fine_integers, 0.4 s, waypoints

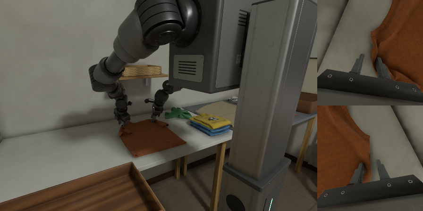R 643 -100 786, 43 6 -90, 80 -49 35, 36. L 677 126 786, 41 -13 -90, -90 -25 -37, 36. Base. Camera -298 525 1234, 78 -56 -29, -58 -81 0
64316,-9986,78646,24962,14829,6211,3554,67653,12615,78624,-22815,18227,-6154,3577,0,0,0

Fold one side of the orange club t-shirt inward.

65913,-10958,79513,24365,14546,7029,3554,68699,12926,79503,-22612,18103,-6511,3577,-1,0,-4
